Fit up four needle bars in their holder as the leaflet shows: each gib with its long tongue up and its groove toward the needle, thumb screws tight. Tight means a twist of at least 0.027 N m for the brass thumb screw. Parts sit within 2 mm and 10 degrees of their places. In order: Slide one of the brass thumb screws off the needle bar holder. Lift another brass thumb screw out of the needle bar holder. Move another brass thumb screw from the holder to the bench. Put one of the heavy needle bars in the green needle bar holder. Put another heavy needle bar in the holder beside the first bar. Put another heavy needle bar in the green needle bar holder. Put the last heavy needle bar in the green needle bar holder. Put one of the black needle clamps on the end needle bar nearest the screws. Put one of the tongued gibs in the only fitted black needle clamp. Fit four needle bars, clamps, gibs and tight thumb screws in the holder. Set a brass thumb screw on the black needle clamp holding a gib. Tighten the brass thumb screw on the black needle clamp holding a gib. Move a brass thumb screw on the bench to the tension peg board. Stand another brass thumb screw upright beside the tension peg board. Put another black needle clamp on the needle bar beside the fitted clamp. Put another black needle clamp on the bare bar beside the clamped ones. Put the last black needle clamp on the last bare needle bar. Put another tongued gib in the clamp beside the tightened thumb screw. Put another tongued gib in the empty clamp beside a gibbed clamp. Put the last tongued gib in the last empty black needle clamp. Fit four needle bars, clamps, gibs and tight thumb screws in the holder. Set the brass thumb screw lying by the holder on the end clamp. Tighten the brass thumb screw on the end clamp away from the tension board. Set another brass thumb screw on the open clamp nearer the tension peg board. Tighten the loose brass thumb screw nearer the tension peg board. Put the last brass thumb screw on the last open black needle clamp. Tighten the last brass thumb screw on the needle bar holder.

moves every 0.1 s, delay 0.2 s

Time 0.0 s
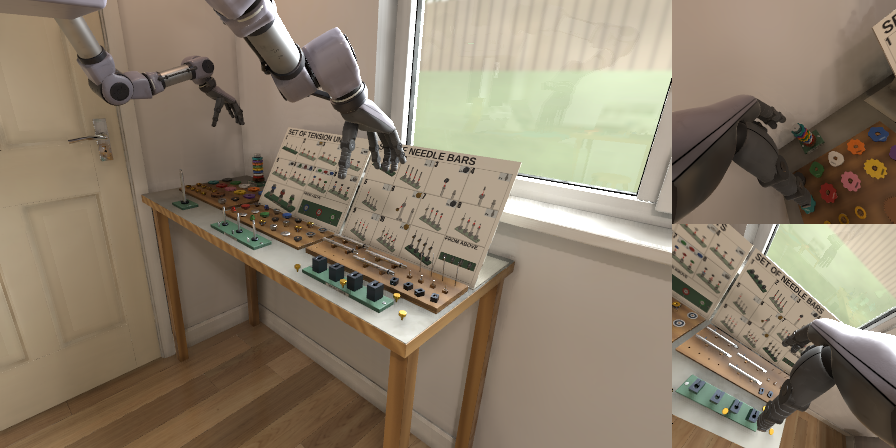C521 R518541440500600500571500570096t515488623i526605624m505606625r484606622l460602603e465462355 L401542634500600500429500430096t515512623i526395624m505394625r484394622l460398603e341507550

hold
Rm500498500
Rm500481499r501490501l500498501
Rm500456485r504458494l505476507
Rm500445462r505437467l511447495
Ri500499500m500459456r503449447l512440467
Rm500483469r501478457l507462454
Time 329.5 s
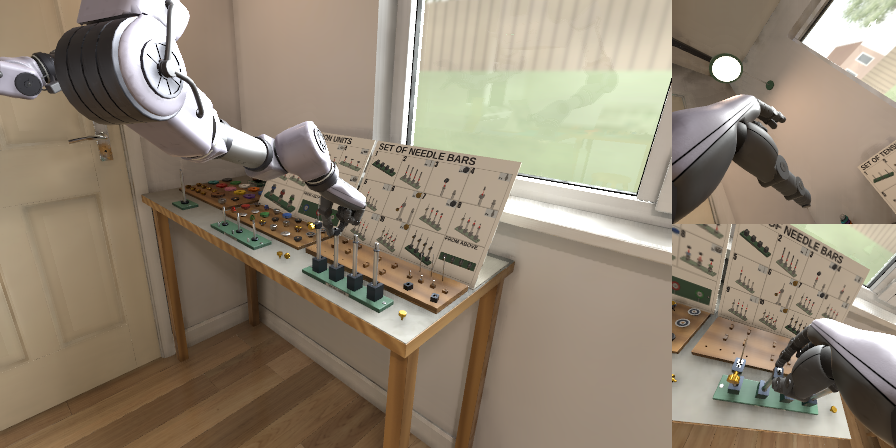C521 R505575444489598518586501550005t515533624i522561625m505544565r488542557l472539552e451500356 L371496506549537579468592476096t515512623i526395624m505394625r484394622l460398603e310479393

Rt500499500i500501500r500500499l500500499
hold
Rt500499500i500501500
Rt500499500i500501500
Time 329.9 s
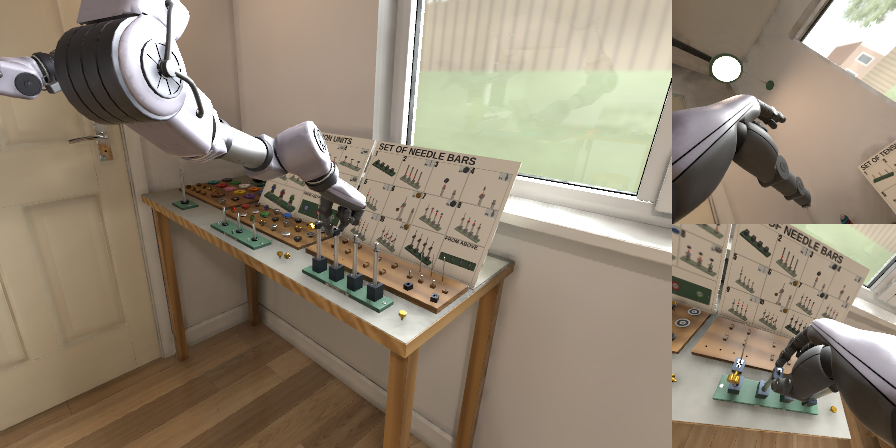C521 R505575443489598518586501550007t515531625i522562626m505545564r488542557l472539552e451500356 L371496506549537579468592476096t515512623i526395624m505394625r484394622l460398603e310479393

Rt500497500i500503500
Rt500497500i500502500m500499503r500499503l500499502
Rm500499505r500499505l500499504
Rm500500506r500499505l500499505
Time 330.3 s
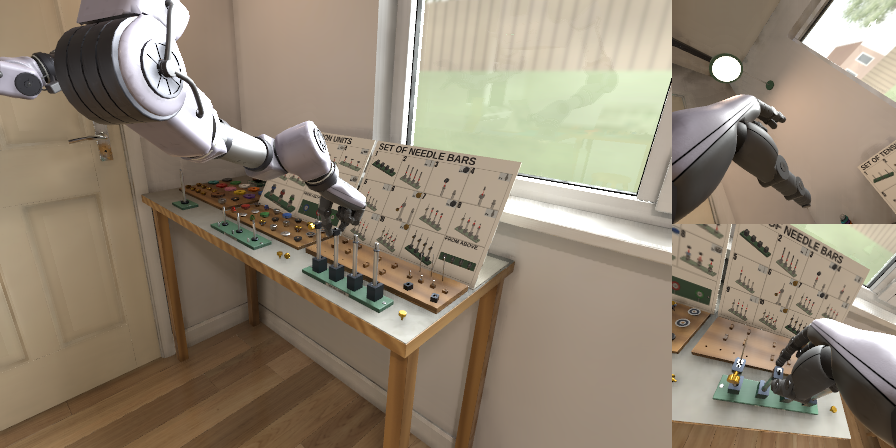C521 R505575443489598518586501550010t515529625i522564626m505545564r488542557l472539552e451500356 L371496506549537579468592476096t515512623i526395624m505394625r484394622l460398603e310479393

Rm500500506r500499505l500499505
Rm500499505r500499504
Rl500500502
R500498500l500500501
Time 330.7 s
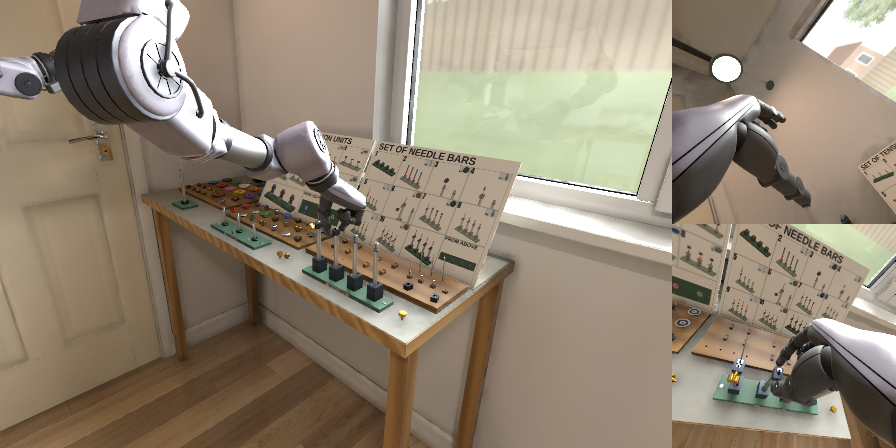C521 R505575443489598518586501550012t515528625i522565626m505544572r489540564l473538558e451500356 L371496506549537579468592476096t515512623i526395624m505394625r484394622l460398603e310479393

R501494500500501500500r500500501
R502490499499502500500
R506487497499505500500
R512485495498511499500
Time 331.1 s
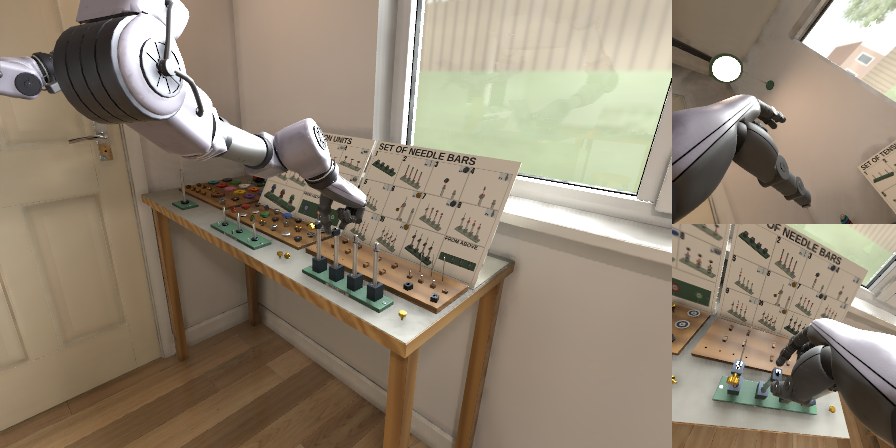C521 R505573443489598518587501550011t515527625i522565626m505543574r489540566l473538559e451500356 L371496506549537579468592476096t515512623i526395624m505394625r484394622l460398603e310479393

R522485491497518499500
R530489488496524500500
R540494484495530500500
R546500481494533499500
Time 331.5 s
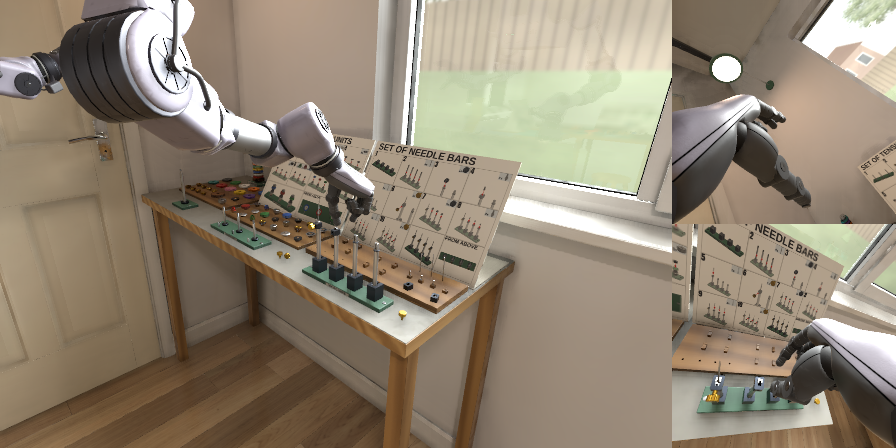C521 R512568440493598516595502532011t515527625i522565626m505543574r489540566l473538559e453499355 L371496506549537579468592476096t515512623i526395624m505394625r484394622l460398603e310479393

R549507480494534499500
R552513478494535499500
R550519479493534499500
R548527480493534499500
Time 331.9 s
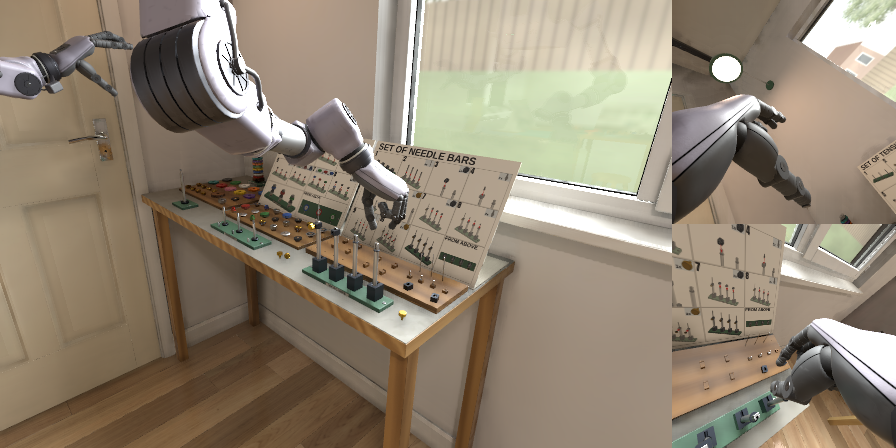C521 R531569432499599511599503486011t515527625i522565626m505543574r489540566l473538559e467501358 L371496506549537579468592476096t515512623i526395624m505394625r484394622l460398603e309479393

R541534484494532500500
R532540486495528500500
R522540490496521499500
R513538494497513499500
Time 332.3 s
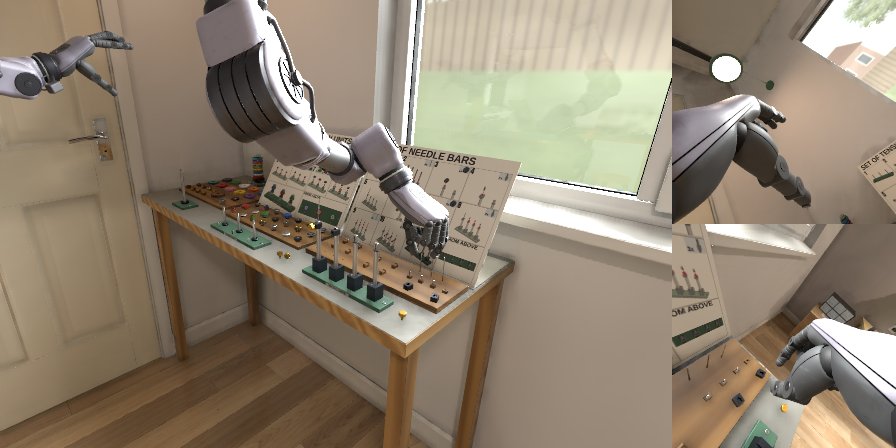C521 R549581423502600503582500443011t515527625i522565626m505543574r489540566l473538559e480505372 L371496506548537579468592476096t515512623i526395624m505394625r484394622l460398603e310479393

R506529497498507500500
R502519499499503500500
R501510500
hold
